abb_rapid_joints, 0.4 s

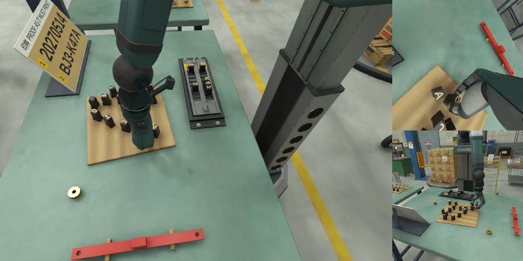R joints -22 77 81 14 -71, 547 169 43, 13 -56 -82, 4 83 -56, 7, tips 16 30 123, 16 61 125, 7 44 69. Torso joints 930. Base. Camera 508 550 555, -18 -57 -80, -97 25 4
MoveAbsJ [-22.1,77.0,81.0,14.0,-70.6], vmax, fine, tool0;
g_MoveTo 7.4;
Set_thumb [15.6,30.0,123.5];
Set_index [16.3,60.8,125.0];
Set_middle [6.5,43.9,69.5];
Set_torso [930.2];
Set_base [0.0,0.0,0.0];

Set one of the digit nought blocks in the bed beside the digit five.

MoveAbsJ [-21.2,66.1,92.3,12.6,-66.5], vmax, fine, tool0;
g_MoveTo 0.0;
Set_thumb [16.6,40.6,120.5];
Set_index [17.9,49.0,121.2];
Set_middle [6.6,43.9,64.8];
Set_base [-0.2,0.0,0.0];
